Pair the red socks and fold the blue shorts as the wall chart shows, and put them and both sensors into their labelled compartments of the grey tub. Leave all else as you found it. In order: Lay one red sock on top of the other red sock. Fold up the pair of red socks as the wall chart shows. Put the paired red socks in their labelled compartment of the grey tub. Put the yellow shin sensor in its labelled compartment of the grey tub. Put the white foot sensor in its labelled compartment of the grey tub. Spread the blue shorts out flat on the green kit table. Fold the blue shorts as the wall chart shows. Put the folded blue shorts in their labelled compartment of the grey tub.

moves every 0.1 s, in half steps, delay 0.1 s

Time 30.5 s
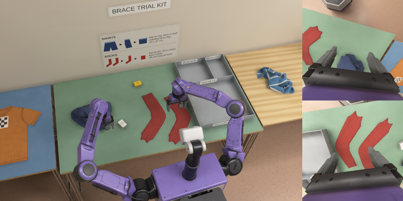C554 R545895524500600500404500471094e616832479 L440883479500600500404500471094e430841397

hold
B505500500
B516500500
B532500500
B546500500
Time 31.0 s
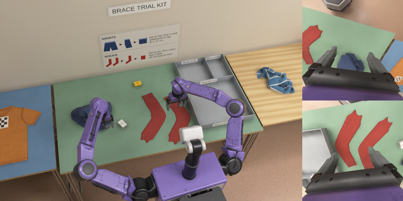C554 R544894527500600501404500471094e615832481 L439882481500600501404500471094e430841399

B557500501
B561500501
B560500501
B554500500
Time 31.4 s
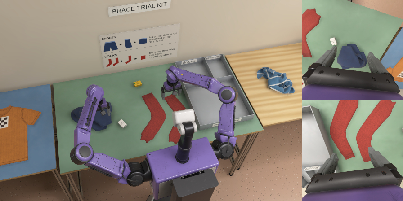C554 R537895550500600500404500471094e609832502 L432883505500600500404500471094e423841419

B543500500
B528500500
hold
hold
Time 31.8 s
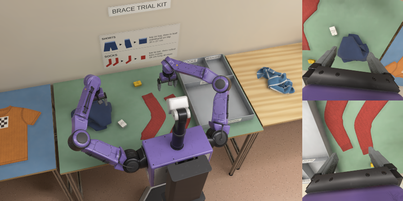C554 R532895566500600499404500471094e603832519 L427883520500600499404500471094e418841436

hold
hold
hold
hold
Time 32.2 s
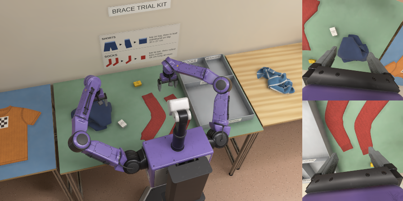C554 R533894564500600500404500471094e603832519 L427882518500600500404500471094e418841436

hold
hold
R502502499 L514500496500502500500
R502506503 L529504498500506500500
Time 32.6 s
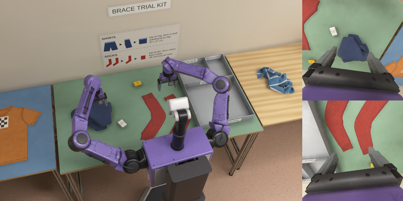C554 R533894564500600500404500471094e603832519 L427883519500600500404500471094e418841436

R506510506500498500500 L546506498500508500500
R508512505500498500496 L558506495500510500496
R509512504 L568506493500512500500
R508514505500498500500 L576508490500514500500
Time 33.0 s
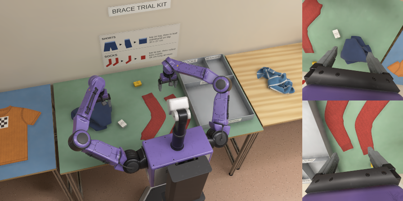C554 R534896565500600500405500470090e604833520 L434884518500600500403500475090e419840436

R509516506 L584510490500516500500e508490509
R510520508500496500496 L591510491500516500496e510490513
R510520508 L600510490500518500500e513486518
R510520508 L604510489499518498500e518482522
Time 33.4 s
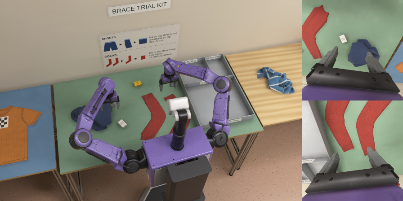C554 R535899566500600500405500469086e605834520 L448885517499600500401499483086e420838438

R512520509500498500500 L610512488499520498500e523476526
R512522509500496500496 L613514489499520498496e526476531
R512524509 L617514488500522500500e531472535
R512524509500496500500 L620514489502522499500e536472539
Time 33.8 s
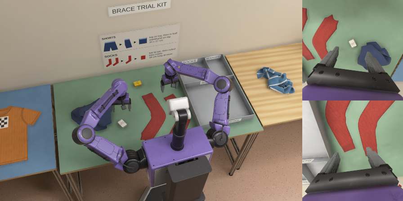C554 R537902567500600500406500467082e606835521 L466887515500600500400500494082e424834442

R512524509500496500500 L622512488502522499500e541472543
R514524510500496500495 L624514487501522497495e546472547
R514524510 L625514486499522498500e551474551
R514524510500496500500 L625514488499522498500e557474554
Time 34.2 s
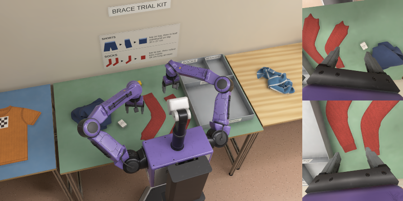C554 R539906569500600500406500465077e607837522 L485889513499600500400499507077e430830448

R514524510 L625514488499522498500e563476555
R512524509500496500496 L622514488501522497496e566478553
R511524510 L620512489502522499500e568482552
R511524510500496500500 L617512488502522499500e569486551
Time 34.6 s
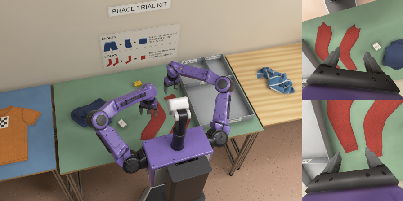C554 R541910571500600500407500463073e608839523 L505892511499600500402500519073e440825457

R511522510 L613512489502520499500
R512520509500496500496 L609512489499520498496
R511520507 L602510490499518498500
R510520505 L596510492499516498500e569500539
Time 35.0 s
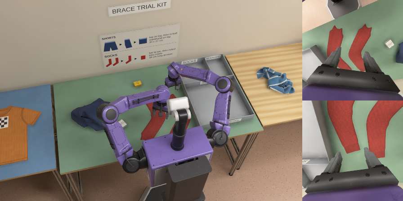C554 R543914572500600500408500461069e609840524 L523894509499600500405499530069e452823465

R509518506500498500500 L589510492501516497500e563502534
R507516507 L580508493502514499500e560506531
R506512506500498500500 L571508493502514499500
R506512506501498502497 L564506493500512500497
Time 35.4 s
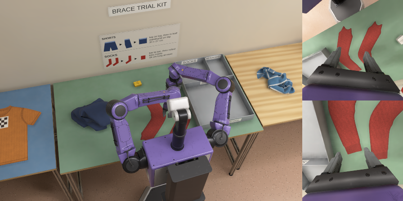C554 R544917573500600500408500460069e610842525 L538895508499600500408499538069e463823471

R505510504 L553506495499510498500
R504508502502498499500 L542504495
L527502498502504499500
R500502500 L512502497502502499500
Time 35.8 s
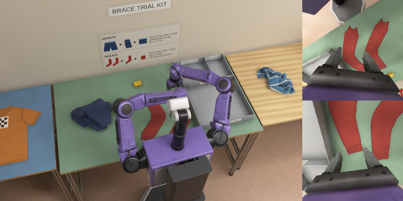C554 R545918574500600500409500460066e611843525 L546896507500600500410500543066e471823474

R500500500500500500500
L500500500
hold
hold
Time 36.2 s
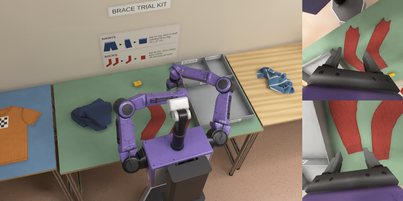C554 R545919574500600500409500459066e610843525 L547896507500600500410500544066e472823474

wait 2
R500506500 L499512498
R500514500 L500528500
R500524500 L500546500
R500530500 L500560500e504518521
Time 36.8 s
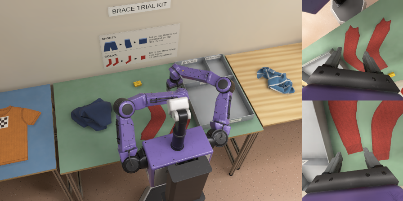C554 R545919574500600500409500459066e610843526 L547898507500600500410500544066e472824474

R500536500 L500570500e504522526
R500540500 L498578501
R500546500 L498586501
R498548501 L498590501
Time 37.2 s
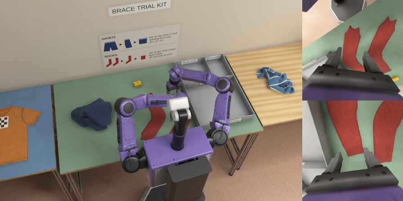C554 R545925574500600500409500459066e610845527 L547908507500600500410500544066e473827478

R498548501 L499594498e516532530
R498548501 L500592500
R500546500 L499590498
R500544500 L498584501
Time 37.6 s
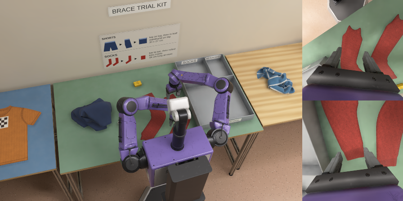C554 R545933574500600500409500459066e609849529 L547923507500600500410500544066e476831483

R500540500 L500578500500500500500
R500536500 L500568500e518530524
R500528500 L500556500
R499522498 L500544500
